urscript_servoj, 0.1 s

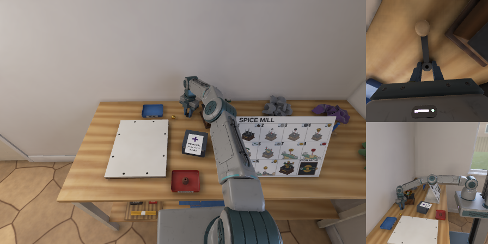R joints 5 86 39 33 -38 72 -124, 754 78 16, -7 7 -99, -66 -75 0, 25. Torso joints 592. Base. Head -3 49. Camera 2 146 801, 66 -3 -75, -5 -100 0
servoj([0.0907, 1.5015, 0.6883, 0.5803, -0.6546, 1.2500, -2.1634])
rq_move(197)
set_torso([0.592])
set_base([0.000, 0.000, 0.0000])
set_head([-0.0506, 0.8493])

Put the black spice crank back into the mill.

servoj([0.1102, 1.4401, 0.6878, 0.6492, -0.6451, 1.2487, -2.1257])
rq_move(255)
set_base([0.000, 0.000, 0.0001])
